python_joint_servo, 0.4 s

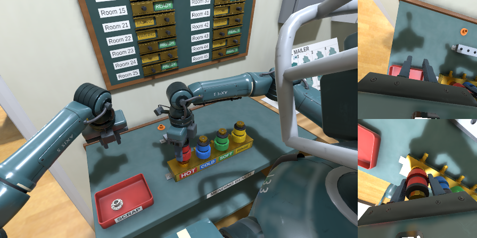R joints 100 0 -90 81 -79 91 -144, 417 86 98, -2 1 -100, 71 -71 -2, 53. L joints 106 62 -88 108 -94 88 -130, 494 293 162, 37 2 -93, 6 -100 1, 29. Torso joints 265. Base. Camera 7 243 552, 76 -28 -59, -39 -92 -7
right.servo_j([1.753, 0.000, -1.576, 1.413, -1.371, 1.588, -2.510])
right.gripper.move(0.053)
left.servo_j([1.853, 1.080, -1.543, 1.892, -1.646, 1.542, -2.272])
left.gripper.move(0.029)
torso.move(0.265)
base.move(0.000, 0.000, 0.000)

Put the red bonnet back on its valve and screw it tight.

right.servo_j([1.721, 0.003, -1.590, 1.424, -1.397, 1.566, -2.603])
right.gripper.move(0.044)
left.servo_j([1.853, 1.079, -1.543, 1.893, -1.648, 1.543, -2.269])
